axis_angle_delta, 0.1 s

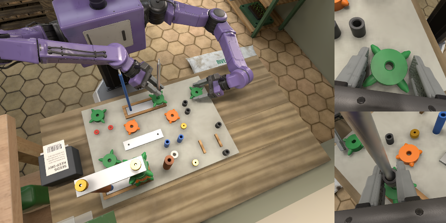R 437 99 130, 53 55 -65, 72 -69 0, 21. L 464 285 33, -34 -69 -64, -90 44 0, 66. Base. Camera 785 -66 786, -34 22 -91, 42 91 6

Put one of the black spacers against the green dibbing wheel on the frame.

right position: -0.1 0.0 -4.2; rotation: -0.09 0.77 0.63 0.1; gripper: 0.0
left position: 0.0 0.0 0.0
base: 0.0 0.0 0.0
